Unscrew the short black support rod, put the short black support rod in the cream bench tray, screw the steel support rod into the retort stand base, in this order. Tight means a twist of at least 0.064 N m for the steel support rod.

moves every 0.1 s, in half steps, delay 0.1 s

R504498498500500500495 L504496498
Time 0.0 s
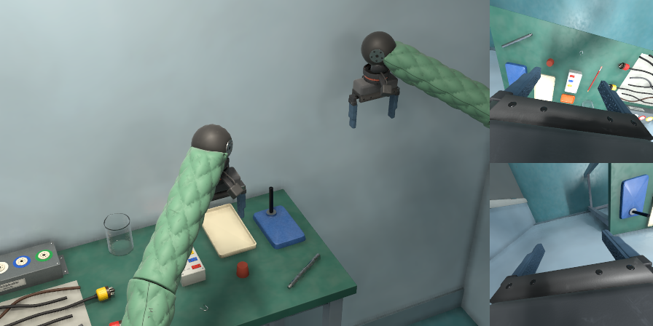C535 R581766675500600500408500462110e690763637 L477772579500600500407500462110e446771469

R492502497500504500500e481496499
R477508494500510500485e475482497 L503496500
R455516487500520500500e469464492
R438526483500528500474e455458490
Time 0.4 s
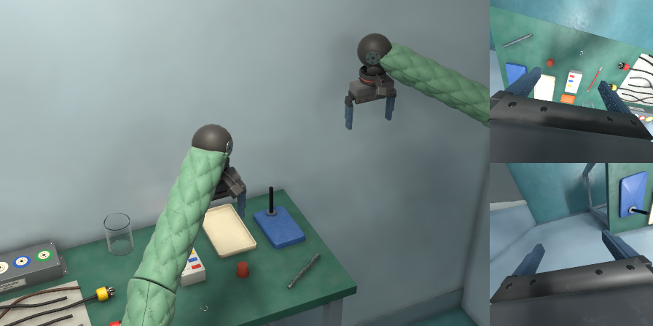C535 R578767674500600500406500467110e689761637 L478772579500600500407500462110e446771469

R425530481502534501500e442452488
R418534481502536501475e430464487
R418534481500536503500e422488489 L504496498
R418538481499538502489e412510489
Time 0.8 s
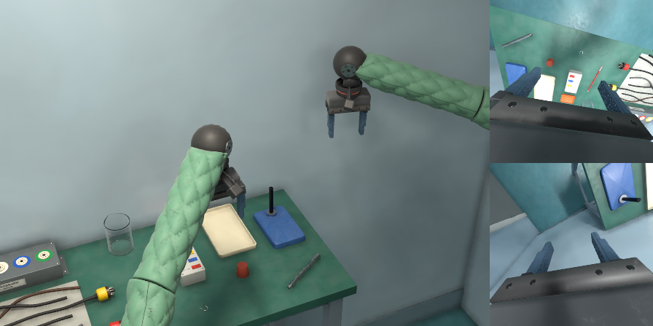C535 R561774670501600500400501490073e680751634 L477772579500600500407500462110e446771469

R416538480499538502500
R415536478502538501490
R415538478502536501500
R412540479502534501493e397520476
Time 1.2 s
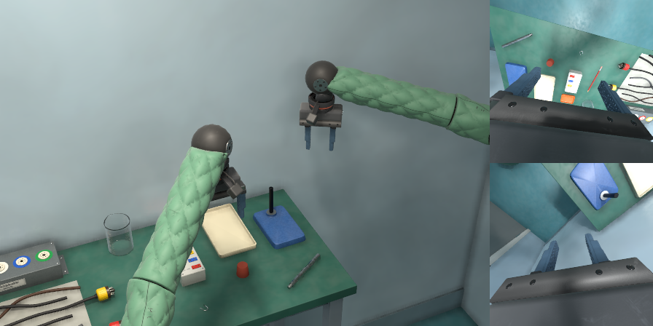C535 R543783667500600500402500518052e665752632 L477772579500600500407500462110e446771469

R412544479502530501500
R412548479502526501496
R416554480502518501500
R427554482500510503500
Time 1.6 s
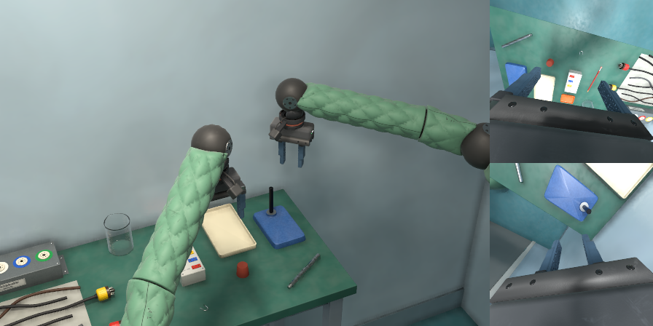C535 R524793663501600500408501538041e647756628 L477772579500600500407500462110e446771469

R440546484500506503500e417528468
R461532489
R479516492
R495504497
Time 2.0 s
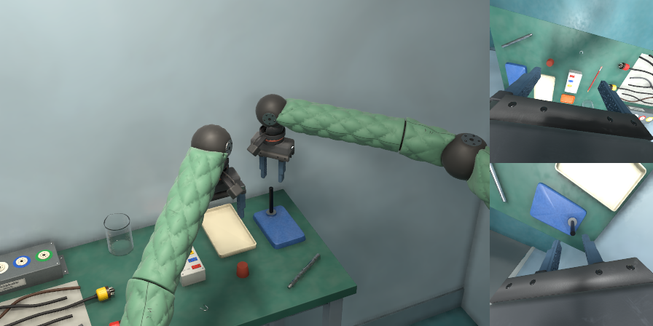C535 R512802661500600500409500542041e634760623 L477772579500600500407500462110e446771470

R501498498500500500500
hold
R502498497500500500495
R503506500
